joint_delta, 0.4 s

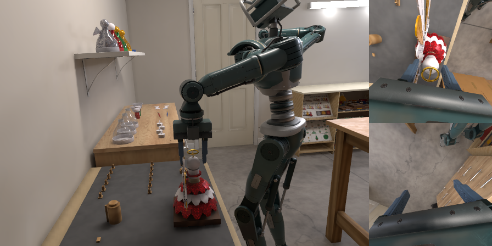R joints 42 119 -24 130 -60 91 -156, 248 -397 1186, 0 0 -100, 0 100 0, 110. L joints 81 141 -101 95 -84 73 -95, 5 666 995, 1 1 -100, -74 -67 -1, 56. Torso joints 482. Base. Camera -447 1228 1306, 63 -73 -26, -77 -64 -5

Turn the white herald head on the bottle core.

L508493479493496485499500 B500500500
